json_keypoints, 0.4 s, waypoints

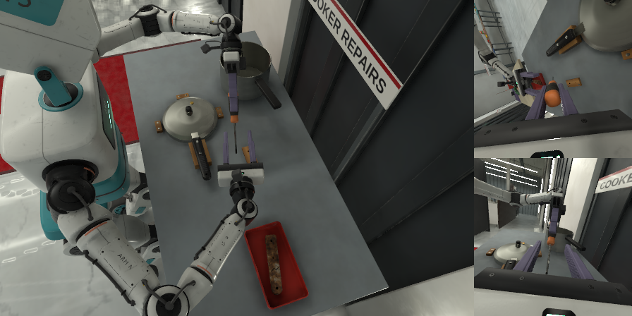R 489 -82 169, 24 97 -7, 97 -24 4, 62. L 510 22 176, -18 -77 -62, 22 58 -79, 29. Base. Camera 301 -604 971, 17 48 -86, 95 -30 2
{"right": {"points": [460.1, -197.8, 177.7, 449.5, -71.9, 167.2, 528.9, -91.5, 170.3]}, "left": {"points": [531.4, 114.3, 250.2, 515.4, 36.2, 157.2, 504.7, 7.9, 195.7]}, "base": [0.0, 0.0, 0.000]}

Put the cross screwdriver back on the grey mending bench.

{"right": {"points": [460.1, -197.7, 177.1, 449.3, -71.8, 166.5, 528.7, -91.3, 169.6]}, "left": {"points": [537.5, 120.6, 243.8, 519.3, 34.1, 160.4, 512.7, 13.3, 192.5]}}
